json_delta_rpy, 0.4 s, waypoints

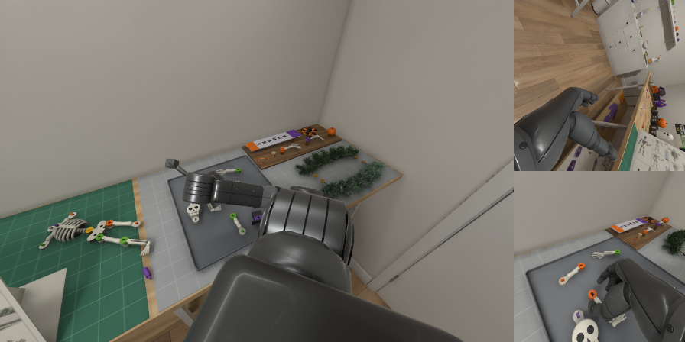R 357 -445 49, 45 -6 -89, -12 -99 1, 24, tips 15 19 124, 15 74 126, 6 43 74, -10 40 66, -21 39 60. L 403 609 102, 100 0 -6, 3 -82 57, 96, tips 15 12 123, 21 -106 124, 4 -106 125, -13 -107 122, -28 -104 102. Base. Head -69 41. Camera 31 -78 554, 25 -70 -66, -93 -36 2

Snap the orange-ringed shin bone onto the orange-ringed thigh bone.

{"right": {"position": {"x": 8.4, "y": -1.3, "z": -23.8}, "rotation": {"roll": 0.5, "pitch": 0.1, "yaw": 0.0}, "grip": 0.17, "thumb": {"thumb_x": 0.0, "thumb_y": 5.0, "thumb_z": 0.0}, "index": {"index_x": -0.6, "index_y": -6.3, "index_z": -0.6}, "middle": {"middle_x": 0.5, "middle_y": 0.2, "middle_z": -0.5}, "ring": {"ring_x": -0.1, "ring_y": 0.0, "ring_z": -0.6}, "little": {"little_x": 0.3, "little_y": -0.1, "little_z": 0.0}}, "left": {"position": {"x": 0.2, "y": -0.3, "z": 0.1}, "rotation": {"roll": 0.0, "pitch": 0.2, "yaw": 0.1}}, "head": {"pan": 0.6, "tilt": -0.1}}
